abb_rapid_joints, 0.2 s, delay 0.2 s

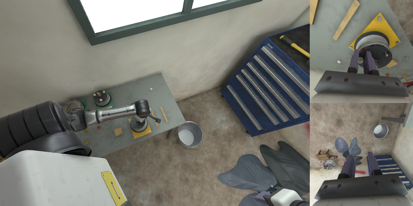R joints 98 56 -105 129 -92 80 -98, 399 -230 429, 0 0 -100, 16 99 1, 35. L joints -13 30 -15 110 21 -90 130, 293 315 89, -2 7 -100, -95 -30 0, 16. Torso joints 572. Base. Head 54 65. Camera 195 49 899, 24 34 -91, 81 -58 0
T_ROB_R: MoveAbsJ [98.2,56.0,-105.1,129.2,-91.9,80.4,-97.7], vmax, fine, tool0;
T_ROB_R: g_MoveTo 35.1;
T_ROB_L: MoveAbsJ [-13.4,30.4,-15.4,110.0,21.1,-90.1,130.4], vmax, fine, tool0;
T_ROB_L: g_MoveTo 16.4;
Set_torso [572.0];
Set_base [0.0,0.0,0.0];
Set_head [54.4,65.1];

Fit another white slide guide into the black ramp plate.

T_ROB_L: MoveAbsJ [-13.5,30.7,-14.9,111.6,21.5,-91.5,130.6], vmax, fine, tool0;
T_ROB_L: g_MoveTo 29.2;
Set_base [0.0,0.1,0.0];
